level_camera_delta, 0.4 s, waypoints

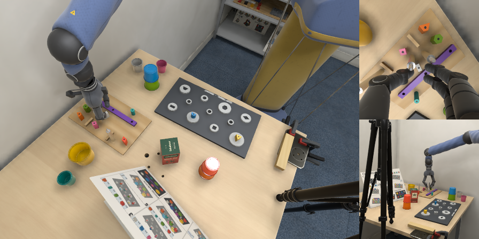R -275 704 437, -2 100 9, -17 -9 98, 23, tips 0 -24 177, 15 22 178, -15 22 178. Base. Camera 783, 6 87 49, 100 -7 0

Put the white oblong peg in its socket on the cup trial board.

R502527499500494500491t500505500i500496500m500493500 B500500500
